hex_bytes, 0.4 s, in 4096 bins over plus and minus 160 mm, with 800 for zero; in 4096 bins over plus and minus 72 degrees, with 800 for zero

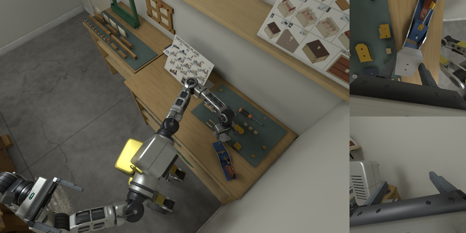R -368 638 31, 92 24 -31, -30 -7 -95, 110. L 215 1178 473, -1 99 -17, -92 -8 -39, 59. Base. Camera 1321, -6 88 46, 100 7 0

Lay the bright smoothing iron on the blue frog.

800800800800800800000C0B9347E782F9218BB8A8800800800
